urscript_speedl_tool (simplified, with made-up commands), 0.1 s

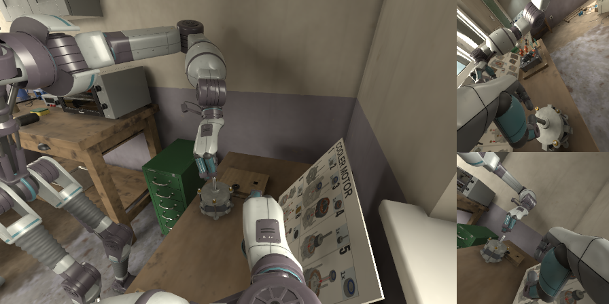R 46 365 295, 7 82 56, 10 -57 82, 19, tips 24 31 133, 25 86 135, 8 54 93. L -68 388 530, 12 99 2, 12 -3 99, 3, tips 24 -41 134, 27 -75 135, 9 -54 92. Base. Camera 535, -2 51 86, 100 4 0

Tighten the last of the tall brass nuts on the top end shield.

right: speedl(in_tool([0.000, 0.000, 0.000, 0.00, 0.00, 0.00]), a=5)
right: rq_move(214)
right: set_thumb([0.000, 0.000, 0.000])
right: set_index([0.000, 0.000, 0.000])
right: set_middle([0.000, 0.000, 0.000])
left: speedl(in_tool([0.034, -0.004, -0.004, -0.05, -0.10, -0.72]), a=5)
left: rq_move(247)
left: set_thumb([0.000, 0.000, 0.000])
left: set_index([0.000, 0.000, 0.000])
left: set_middle([0.000, 0.000, 0.000])
set_base([0.000, 0.000, 0.00])
